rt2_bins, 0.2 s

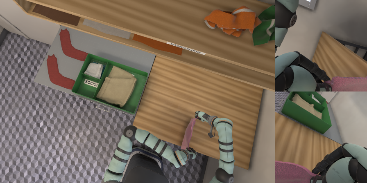R 652 -127 997, -6 3 -100, 46 89 0, 1, tips 12 31 105, 18 45 106, 4 45 105. L 436 -138 996, 41 2 -91, -5 100 0, 1, tips 12 -32 105, 18 -46 106, 3 -46 105. Base. Camera 455 220 2073, 19 8 -98, 38 -93 0

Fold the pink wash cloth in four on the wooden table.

0 127 140 124 128 128 128 254 128 128 128 128 128 128 128 128 128 127 140 124 128 128 128 255 128 128 128 128 128 128 128 128 128 128 128 128
